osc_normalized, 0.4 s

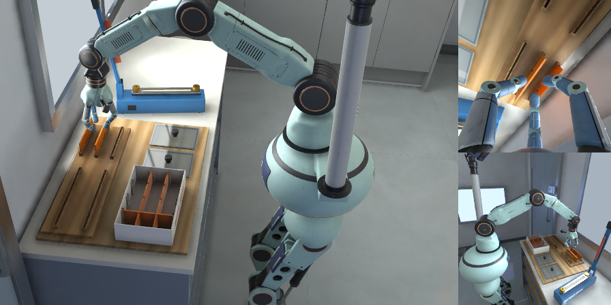R 635 -84 128, 5 1 -100, 100 3 5, 31, tips 0 -24 147, 20 12 146, -21 12 146. Base. Camera 200 1283 1184, 1 -77 -64, -100 -7 7

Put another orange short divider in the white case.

[0.041, -0.059, -0.121, -0.001, -0.002, -0.036, 0.56, 0.000, 0.000, 0.000, 0.000, 0.000, 0.000, 0.000, 0.000, 0.000, 0.000, 0.000, 0.000]
